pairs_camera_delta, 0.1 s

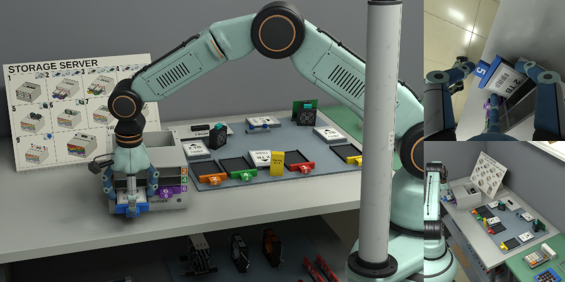R -187 135 1326, -3 89 46, -17 -46 87, 82, tips 0 -47 146, 42 25 147, -44 25 147. Base. Camera 763, 2 -90 -43

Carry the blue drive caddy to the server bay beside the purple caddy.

position x=+0 y=+0 z=+0 rotation rx=+0.1 ry=+0.0 rz=+0.0 grip=+17 thumb thumb_x=+0 thumb_y=-9 thumb_z=+0 index index_x=+7 index_y=+3 index_z=+0 middle middle_x=-6 middle_y=+4 middle_z=+0 | base forward=+0 left=+0 turn_left=+0.0
